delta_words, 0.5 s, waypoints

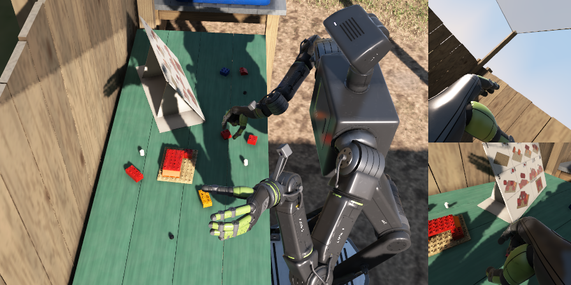R 81 1418 1333, -44 84 -33, -61 -1 79, 29, tips 15 16 124, 15 76 125, 6 43 74, -10 40 66, -21 39 60. L 8 890 630, -98 -16 -11, -16 36 92, 96, tips 15 12 123, 21 -106 124, 4 -106 125, -13 -107 122, -28 -104 102. Base. Camera 1512, 1 74 67, 100 -2 0

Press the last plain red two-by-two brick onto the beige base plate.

R right 110 down 27 away 34 tipaway 2 ccw 35 tipright 2 open 1t500500500i500499500m500500500r500500500l500500500 L right 0 tipaway 0 B500500500
